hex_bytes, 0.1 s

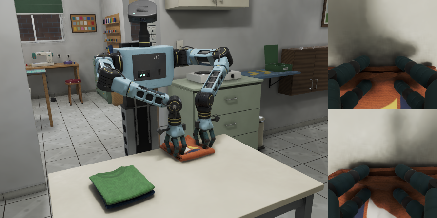R 35 523 1128, 0 100 0, -49 0 87, 32, tips 19 -24 131, 19 24 131, -19 23 131, -19 -25 132. L 175 525 1205, 0 100 -1, 49 -1 -87, 31, tips 19 24 131, 19 -24 131, -19 -23 131, -19 24 131. Base. Camera 548, -1 27 96, 100 4 0

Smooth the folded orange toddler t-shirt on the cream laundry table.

80082B8038017FF819B628008008008008008008008008008008008007FD7E57FA8007FD817B7F800800800800800800800800800800800800800800800
